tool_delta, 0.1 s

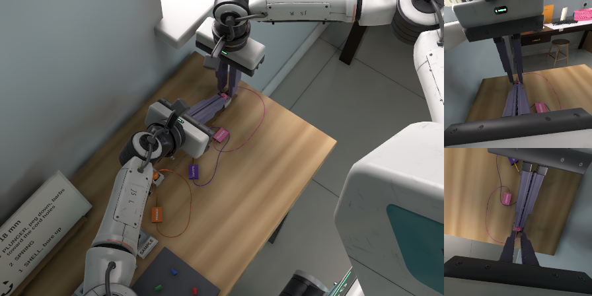R 33 872 558, 0 100 0, -84 0 54, 16. L 10 879 521, 51 50 70, 80 0 -59, 2. Base. Camera 907, 2 90 43, 100 -2 0

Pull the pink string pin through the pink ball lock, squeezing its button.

R500500499500500500500 L500500500500500500498 B500500500
